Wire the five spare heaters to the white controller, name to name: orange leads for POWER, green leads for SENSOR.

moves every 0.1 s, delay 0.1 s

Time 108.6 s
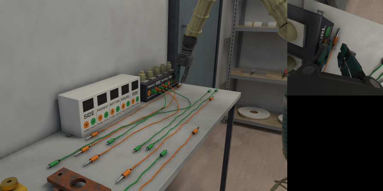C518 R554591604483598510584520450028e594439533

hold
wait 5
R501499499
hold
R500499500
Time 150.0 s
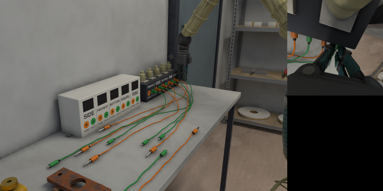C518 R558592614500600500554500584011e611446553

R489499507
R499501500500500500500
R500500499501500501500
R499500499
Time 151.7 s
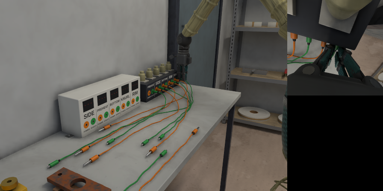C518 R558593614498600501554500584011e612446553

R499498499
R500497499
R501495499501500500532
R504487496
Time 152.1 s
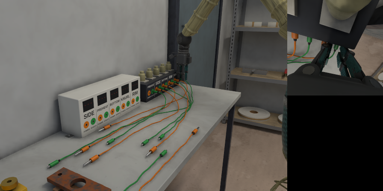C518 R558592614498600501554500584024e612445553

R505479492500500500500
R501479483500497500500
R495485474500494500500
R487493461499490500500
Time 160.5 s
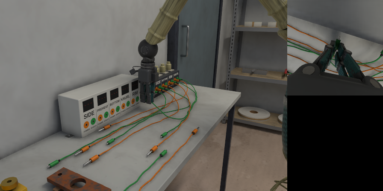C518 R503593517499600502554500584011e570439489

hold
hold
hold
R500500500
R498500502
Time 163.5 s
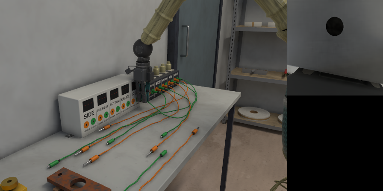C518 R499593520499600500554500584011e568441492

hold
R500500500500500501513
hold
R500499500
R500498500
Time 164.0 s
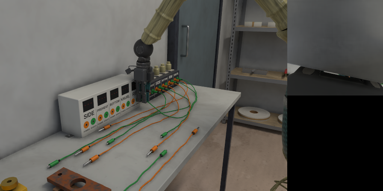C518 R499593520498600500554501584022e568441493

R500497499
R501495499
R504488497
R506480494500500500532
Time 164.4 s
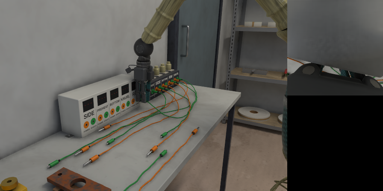C518 R499592520498600500554501584024e569440492

R506479487500496500500
R505485477500490499500
R503493464501482499500
R502498452501476500500
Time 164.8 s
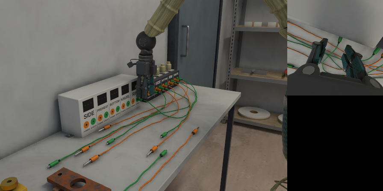C518 R502584515498600500548500588056e575435488

R503499442500472500500
R503500439499469500500
R503501437499468500500
R502500437500468500500
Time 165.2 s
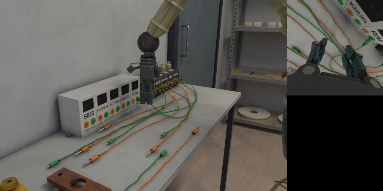C518 R504584491498600501509499600056e578431482

R503500437500468500500
R503500437499468499500
R503500437499469499500
R502500438499469500500
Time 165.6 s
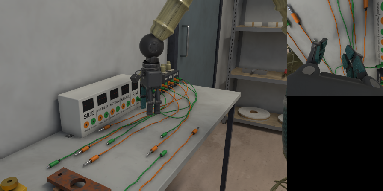C518 R506584464498600501461499592056e578430474

R503500439499470500500
R503502444499472500500
R502507457499478500500
R500512470499485500500
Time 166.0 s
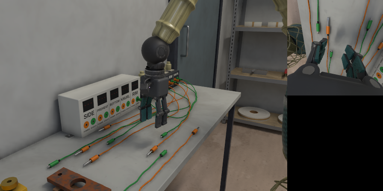C518 R508584438498600500425499566056e576432468

R500515485499492500500
R500516495
R500512500
R499506500500500500500
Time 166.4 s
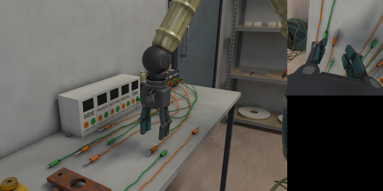C518 R509590430498600499416499554056e571436465

R500502500
hold
hold
hold
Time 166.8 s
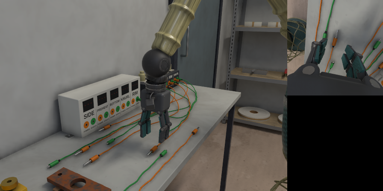C518 R508592430498600499416499554056e570437464

R503508501500500500469
R505516502500499500500
R505522502
R503523501
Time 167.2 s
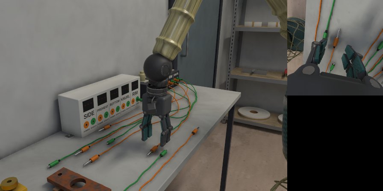C518 R510596431499600499415499553056e569438464

R502517500
R501511500
R500508500501500500460
R499502500500500500505
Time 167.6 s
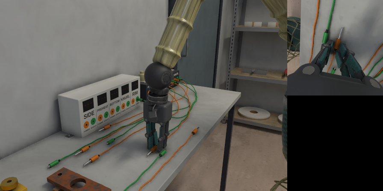C518 R510601431499600499415500553018e565442463

R501502500
hold
hold
hold
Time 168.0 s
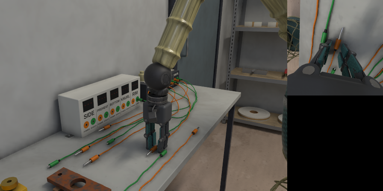C518 R510602431500600499415500553030e565442463

R499501500500500501494
R499502500500500501490
R499502500500500501469
hold
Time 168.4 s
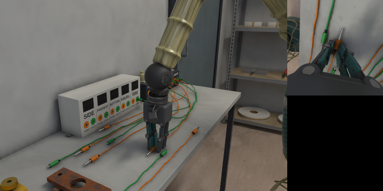C518 R511602431499600499415500553017e565442462

hold
hold
hold
R499492500
R499480501
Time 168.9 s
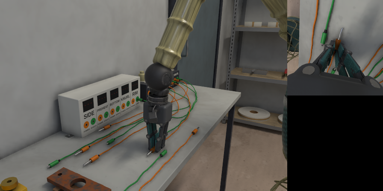C518 R510602431499600499415500553012e565442462

R501466503499501500500
R501459506499504499500
R501465515500510499500
R501478526500517500500
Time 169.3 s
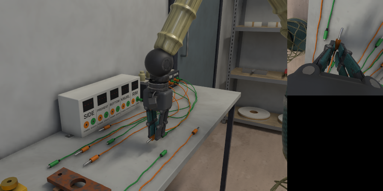C518 R510589432498600498417500556012e573435467

R501490537500524500500
R501496546500530500500
R502500551500533500500
R502500552501534500500
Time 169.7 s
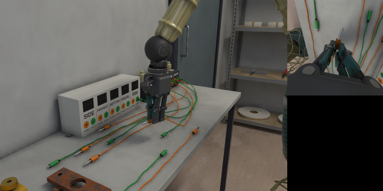C518 R510583447498600498441500580012e579430471

R502500553501534499500
R502500552501533500500
R502500553501533500500
R503500552500534500500
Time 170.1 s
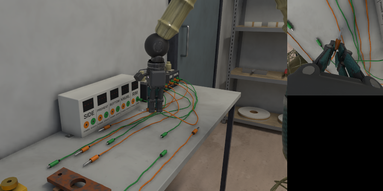C518 R510584470498600499488501599012e581428474

R502500551500533500500
R502501549501531500500
R500505541501526500500
R497511533501520500500
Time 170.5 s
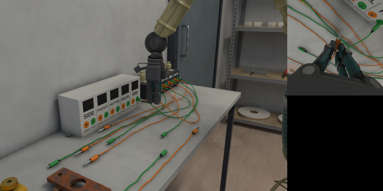C518 R510584493498600500537501593012e580429478

R491520524501511500500
R486525516501504500500
R484518511
R486507509
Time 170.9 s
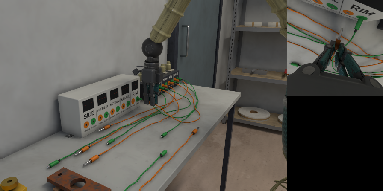C518 R507591504498600500554501584012e572435482

R491500506
R495500504500500500500
hold
R499500500
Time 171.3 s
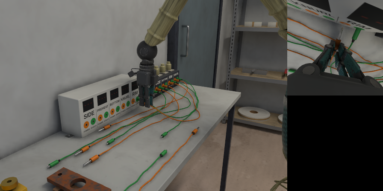C518 R502593507498600501554500584012e569438483

hold
hold
hold
hold
R500500499
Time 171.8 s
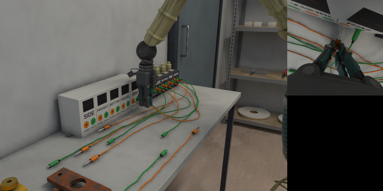C518 R502593507498600501554500584012e569439483

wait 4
R499500500
hold
R499500501
hold
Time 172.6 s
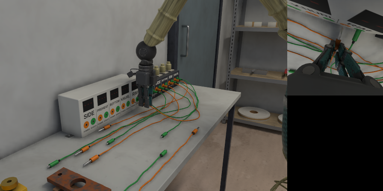C518 R501594507498600501554500584012e569439483

hold
hold
R499499500
R499499502
R498499503
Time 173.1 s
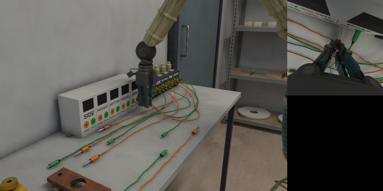C518 R501593507498600501554500584012e569439483

R497499503
R496499503
R495500503
R494500503
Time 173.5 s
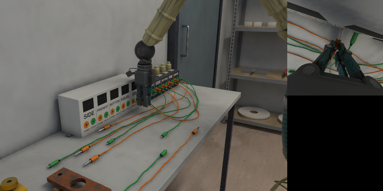C518 R500593509498600501554500584012e568439484

R494500503
R495500503
R495500503
R494500503
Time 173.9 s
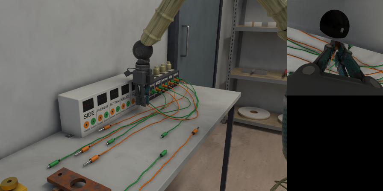C518 R498593510498600501555500584012e567440485

R493500503
R493500503
R492500504
R491500505
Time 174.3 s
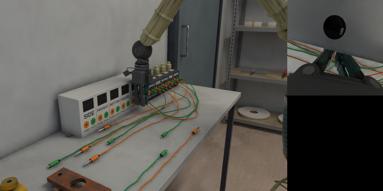C518 R497593511497600501554501584012e567441486

R491500505
R492500504
R493500504
R493501503
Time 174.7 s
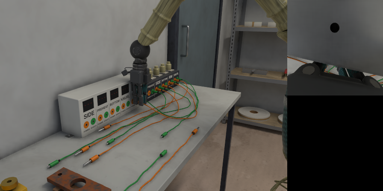C518 R495593512498600501555500584012e566442486

R493501504
R492500504
R492500504
R491501505
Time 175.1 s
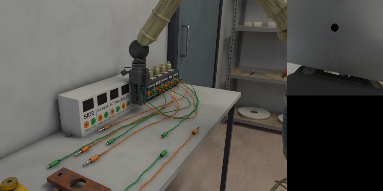C518 R494593513499600500555500584012e565443487

R490501505
R489501506
R498501500500500500500
hold
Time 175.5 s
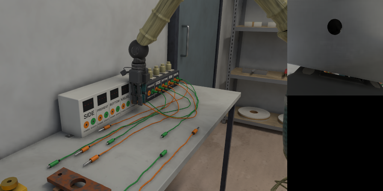C518 R494593513499600500554500584012e565443487

hold
hold
hold
hold
R499500500501499501500
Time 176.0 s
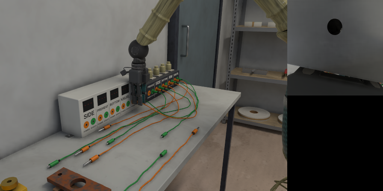C518 R494593513499600500555500584012e565442487

R500500500
hold
hold
R500500500500500501512
R499500500
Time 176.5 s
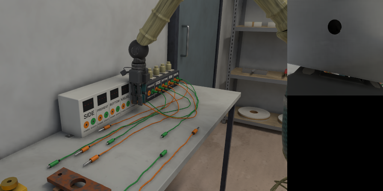C518 R494593513499600500554500584012e566442487

R499499500
R500498500
R501497500
R501495499
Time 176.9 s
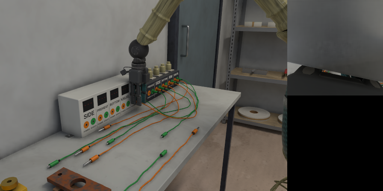C518 R494592513498600500554501584024e566442487

R503488497
R506481495501499500532
R509480490501496500500
R510484484500491500500
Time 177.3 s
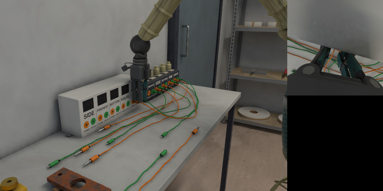C518 R496586511498600501553500585034e569439485

R510492477500483499500
R511498470500477499500
R513500463500472500500
R515500460500469500500
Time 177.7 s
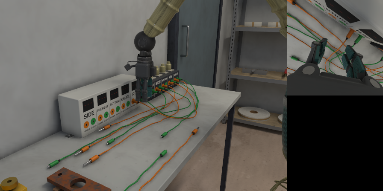C518 R501584500498600501528499596056e575434483

R516500459500468499500
R515500458500468499500
R515501458499468500500
R516501459499468500500
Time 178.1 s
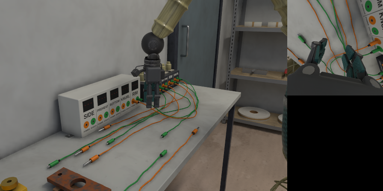C518 R508584483498600501479499598056e580430482

R516500459500468499500
R515500459500469499500
R514501462499471500500
R512502468499475500500
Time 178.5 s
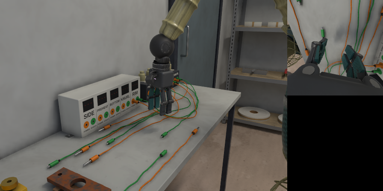C518 R516584465498600500436498577056e583428481

R509508477499481500500
R506514483499487499500
R503516491500494499500
R501514498
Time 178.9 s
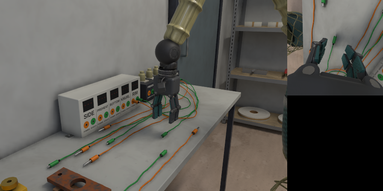C518 R519588456499600499419499558056e581429481

R501510500
R500506500
hold
R500500500
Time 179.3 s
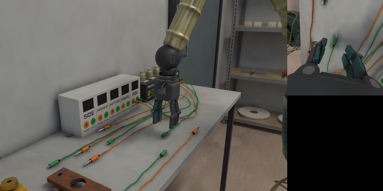C518 R520592456499600499419499558056e577431480

hold
hold
R502508501500500500466
R504517501
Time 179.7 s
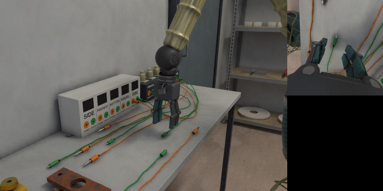C518 R520592456499600499419499558056e577431479

R503522501
R502523501500499500500
R501517500
R501510499
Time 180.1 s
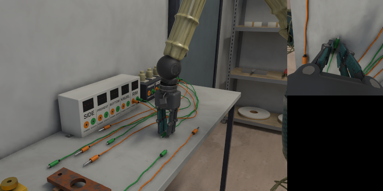C518 R521602456499600499418500557022e571436478

R500504500
R500504500500500501478
hold
hold
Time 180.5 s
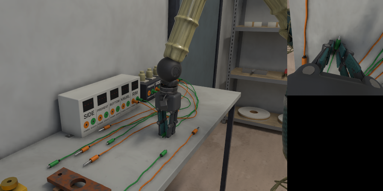C518 R521602456499600500418500557013e570437477

hold
hold
hold
R499494501
R499483501
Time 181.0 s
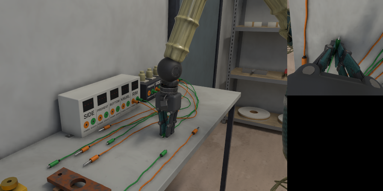C518 R521602456499600500418499557011e570437477

R500468501500502500500
R499460502500504500500
R496464507499509500500
R494476513499515500500
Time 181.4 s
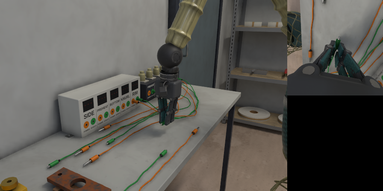C518 R521588457498600500421498561011e579430480

R490488521500522500500
R488496526500529500500
R487499529500532500500
R487500531500533500500
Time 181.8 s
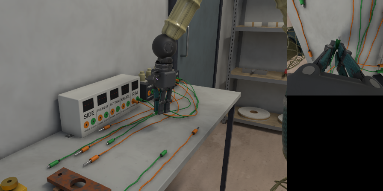C518 R516584467498600499448500586011e584427481

R487500531500534500500
R487500530501534500500
R487499530501533500500
R487499530501533501500
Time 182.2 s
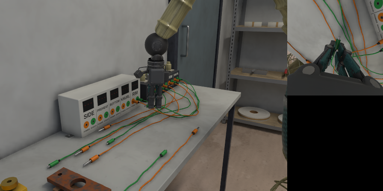C518 R510584480498600500497500600011e581429478

R487500530500532501500
R487500528500530500500
R488504524501524500500
R488511519501518500500
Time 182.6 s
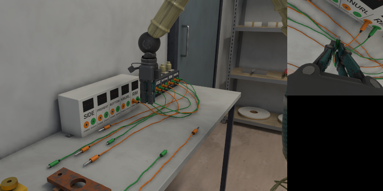C518 R503584492498600501543500590011e577431475

R486519516501510501500
R484524514500504501500
R485517512
R487507509
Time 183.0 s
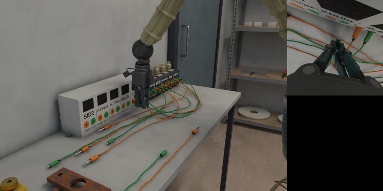C518 R497592499498600501554500584011e568438476

R491500506
R495499503
hold
R499500500
